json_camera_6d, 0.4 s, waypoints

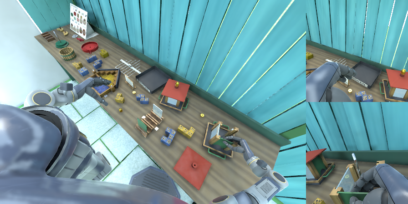R 419 229 703, -69 -6 72, 48 -78 39, 0, tips 17 43 122, 22 57 123, 5 57 123, -12 60 122, -27 74 110. L -215 -45 567, 67 30 68, 5 90 -44, 96, tips 15 12 123, 21 -106 124, 4 -106 125, -13 -107 122, -28 -104 102. Base. Head 19 56. Camera 1650, 0 -56 -83
{"right": {"position": [0.419, 0.229, 0.703], "rotation": [-0.541, -0.618, -0.570, 0.482, -0.784, 0.392], "gripper": 0.000, "thumb": [0.017, 0.043, 0.122], "index": [0.022, 0.057, 0.123], "middle": [0.005, 0.057, 0.123], "ring": [-0.012, 0.060, 0.122], "little": [-0.027, 0.074, 0.110]}, "left": {"position": [-0.215, -0.045, 0.567], "rotation": [0.742, -0.330, -0.583, 0.052, 0.896, -0.441], "gripper": 0.096, "thumb": [0.015, 0.012, 0.123], "index": [0.021, -0.106, 0.124], "middle": [0.004, -0.106, 0.125], "ring": [-0.013, -0.107, 0.122], "little": [-0.028, -0.104, 0.102]}, "base": [0.000, 0.000, 0.000], "head": [0.331, 0.970]}

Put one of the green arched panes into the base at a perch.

{"right": {"position": [0.418, 0.230, 0.703], "rotation": [-0.542, -0.619, -0.568, 0.482, -0.783, 0.393], "gripper": 0.007, "thumb": [0.015, 0.038, 0.122], "index": [0.021, 0.059, 0.123], "middle": [0.005, 0.060, 0.123], "ring": [-0.012, 0.062, 0.122], "little": [-0.027, 0.077, 0.109]}, "left": {"position": [-0.216, -0.045, 0.568], "rotation": [0.742, -0.329, -0.584, 0.052, 0.896, -0.440], "gripper": 0.096, "thumb": [0.015, 0.012, 0.123], "index": [0.021, -0.106, 0.124], "middle": [0.004, -0.106, 0.125], "ring": [-0.013, -0.107, 0.122], "little": [-0.028, -0.104, 0.102]}, "base": [0.000, 0.000, 0.000], "head": [0.331, 0.970]}
